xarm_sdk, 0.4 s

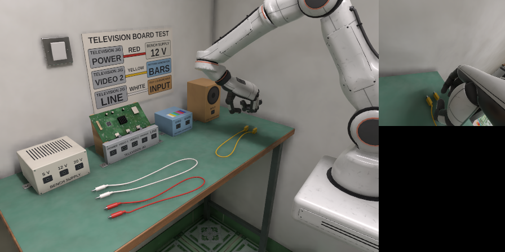R 523 -170 93, 4 -24 -97, -79 -60 12, 7, tips 24 46 154, 25 88 157, 9 62 105, -14 57 94, -30 55 85. Base. Camera 45 789 508, 57 -71 -41, -78 -63 0
arm.set_servo_cartesian([523.3, -169.8, 93.4, 173.0, -12.5, -51.6])
arm.set_gripper_position(44)
arm.move_thumb(24.3, 46.3, 154.2)
arm.move_index(25.4, 87.6, 156.6)
arm.move_middle(8.8, 61.6, 105.3)
arm.move_ring(-14.0, 57.0, 93.8)
arm.move_little(-29.9, 55.3, 84.6)
base.move(0.0, 0.0, 0.0)

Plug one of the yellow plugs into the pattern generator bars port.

arm.set_servo_cartesian([527.3, -171.0, 62.4, 172.2, -13.6, -68.3])
arm.set_gripper_position(43)
arm.move_thumb(24.6, 46.4, 153.9)
arm.move_index(24.8, 87.5, 156.5)
arm.move_middle(8.6, 62.0, 104.6)
arm.move_ring(-14.2, 56.8, 93.4)
arm.move_little(-29.8, 55.3, 83.9)
